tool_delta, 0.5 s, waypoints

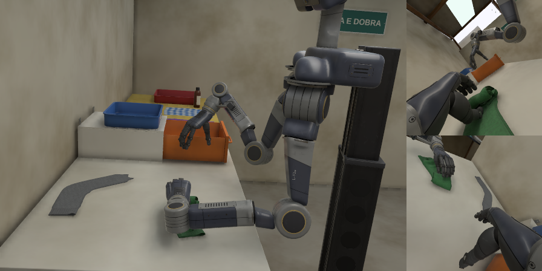R 7 442 1462, 0 100 0, -79 0 -61, 96, tips 15 -12 123, 21 105 124, 4 106 126, -13 107 122, -28 104 102. L -29 537 1144, -2 67 74, 2 74 -67, 44, tips 15 -18 123, 21 -78 125, 4 -77 125, -13 -78 122, -28 -80 109. Base. Camera 1374, 2 27 96, 100 -7 0

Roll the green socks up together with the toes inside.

R500500500t500500500i500500500m500499500r500499500l500500500 L499502484490500500507t500507501i500500499m500500500r500500500l500500500 B500500500
